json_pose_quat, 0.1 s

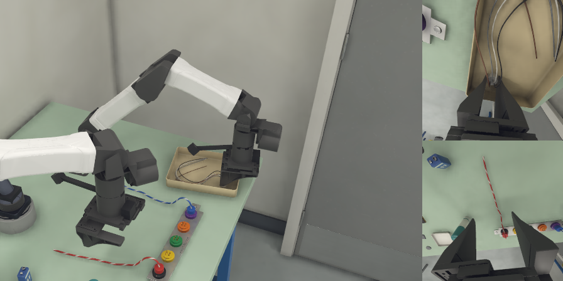R 261 -64 121, -4 1 -100, 4 100 0, 75. L 470 288 21, -1 0 -100, -15 99 0, 21. Camera 654 -707 955, -17 77 -62, 96 26 5
{"right": {"position": [0.261, -0.064, 0.121], "rotation": [0.018, -0.020, -1.000, -0.002], "gripper": 0.075}, "left": {"position": [0.470, 0.288, 0.021], "rotation": [0.003, 0.077, -0.997, 0.002], "gripper": 0.021}}

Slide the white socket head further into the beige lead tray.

{"left": {"position": [0.474, 0.291, 0.030], "rotation": [-0.001, 0.063, -0.998, 0.002], "gripper": 0.011}}
